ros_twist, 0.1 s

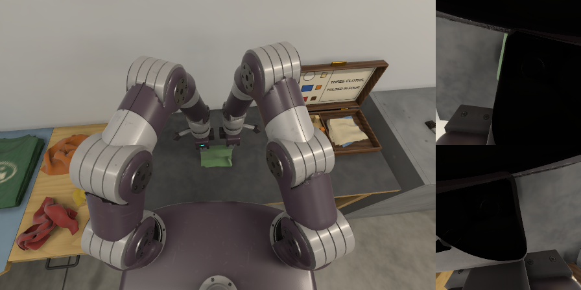R 427 -51 103, 0 1 -100, 100 9 0, 3. L 417 58 98, 0 -2 -100, -99 -10 0, 4. Base. Head 0 60. Camera 10 0 835, 50 0 -87, 0 -100 0

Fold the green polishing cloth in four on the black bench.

right_twist: {linear: {x: 0.077, y: 0.010, z: -0.076}, angular: {x: 0.00, y: 0.00, z: 0.00}}
right_gripper: {position: 0.000}
left_twist: {linear: {x: 0.070, y: 0.007, z: -0.074}, angular: {x: 0.00, y: 0.00, z: 0.00}}
left_gripper: {position: 0.000}
cmd_vel: {linear: {x: 0.000, y: 0.000}, angular: {z: 0.00}}
head: {pan: 0.00, tilt: 0.00}
